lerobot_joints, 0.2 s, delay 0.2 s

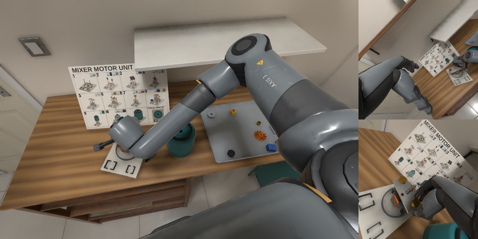R joints 82 34 -107 114 34 -73 118, 489 45 1028, 0 -1 -100, 100 -2 0, 24, tips 17 26 124, 25 66 124, 6 66 124, -13 40 67. L joints 16 88 43 124 110 -104 25, 390 329 1486, 0 1 -100, -94 34 0, 96, tips 17 13 122, 29 -106 123, 6 -107 125, -18 -107 121. Torso joints 843. Base. Head -20 54. Camera 119 -24 1589, 56 -20 -80, -34 -94 0
{"right_j1.pos": 81.7, "right_j2.pos": 33.9, "right_j3.pos": -106.5, "right_j4.pos": 114.0, "right_j5.pos": 33.5, "right_j6.pos": -73.3, "right_j7.pos": 118.2, "right_grip.pos": 25, "right_thumb_x.pos": 17.0, "right_thumb_y.pos": 25.5, "right_thumb_z.pos": 123.7, "right_index_x.pos": 25.2, "right_index_y.pos": 66.0, "right_index_z.pos": 124.3, "right_middle_x.pos": 5.6, "right_middle_y.pos": 66.3, "right_middle_z.pos": 124.2, "right_ring_x.pos": -13.1, "right_ring_y.pos": 39.9, "right_ring_z.pos": 67.0, "left_j1.pos": 16.3, "left_j2.pos": 88.4, "left_j3.pos": 42.8, "left_j4.pos": 124.2, "left_j5.pos": 109.6, "left_j6.pos": -103.6, "left_j7.pos": 25.3, "left_grip.pos": 100, "left_thumb_x.pos": 16.9, "left_thumb_y.pos": 12.7, "left_thumb_z.pos": 121.9, "left_index_x.pos": 29.1, "left_index_y.pos": -106.0, "left_index_z.pos": 123.5, "left_middle_x.pos": 5.6, "left_middle_y.pos": -106.9, "left_middle_z.pos": 124.6, "left_ring_x.pos": -18.0, "left_ring_y.pos": -107.0, "left_ring_z.pos": 121.0, "t1.pos": 842.8, "forward.pos": 0.0, "left.pos": 0.0, "turn_left.pos": 0.0, "pan.pos": -19.7, "tilt.pos": 53.5}

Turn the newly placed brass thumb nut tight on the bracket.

{"right_j1.pos": 81.9, "right_j2.pos": 36.1, "right_j3.pos": -108.3, "right_j4.pos": 114.5, "right_j5.pos": 29.9, "right_j6.pos": -66.5, "right_j7.pos": 113.5, "right_grip.pos": 2, "right_thumb_x.pos": 18.0, "right_thumb_y.pos": 41.7, "right_thumb_z.pos": 119.5, "right_index_x.pos": 25.2, "right_index_y.pos": 59.9, "right_index_z.pos": 123.3, "right_middle_x.pos": 5.6, "right_middle_y.pos": 60.2, "right_middle_z.pos": 122.2, "right_ring_x.pos": -13.1, "right_ring_y.pos": 39.9, "right_ring_z.pos": 62.8, "left_j1.pos": 15.9, "left_j2.pos": 87.7, "left_j3.pos": 43.0, "left_j4.pos": 124.3, "left_j5.pos": 109.1, "left_j6.pos": -103.7, "left_j7.pos": 24.9, "left_grip.pos": 100, "left_thumb_x.pos": 16.9, "left_thumb_y.pos": 12.7, "left_thumb_z.pos": 121.9, "left_index_x.pos": 29.1, "left_index_y.pos": -106.0, "left_index_z.pos": 123.5, "left_middle_x.pos": 5.6, "left_middle_y.pos": -106.9, "left_middle_z.pos": 124.6, "left_ring_x.pos": -18.0, "left_ring_y.pos": -107.0, "left_ring_z.pos": 121.0, "t1.pos": 845.3, "forward.pos": 0.0, "left.pos": 0.0, "turn_left.pos": 0.0, "pan.pos": -19.7, "tilt.pos": 53.5}
